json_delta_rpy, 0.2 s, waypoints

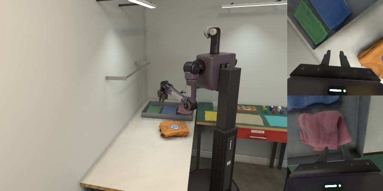R 532 -209 873, 3 -3 -100, 66 -75 4, 44. L 484 219 1011, 31 0 -95, -95 -2 -31, 30. Base. Camera -1078 1367 1713, 81 -50 -31, -53 -85 -4

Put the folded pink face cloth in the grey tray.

{"right": {"position": {"x": -1.2, "y": 1.7, "z": -29.9}, "rotation": {"roll": -0.3, "pitch": -0.4, "yaw": 1.3}}, "left": {"position": {"x": -0.2, "y": 0.2, "z": 0.2}, "rotation": {"roll": 0.0, "pitch": -0.1, "yaw": -0.4}}, "base": {"forward": -0.1, "left": 0.0, "turn_left": 0.0}}
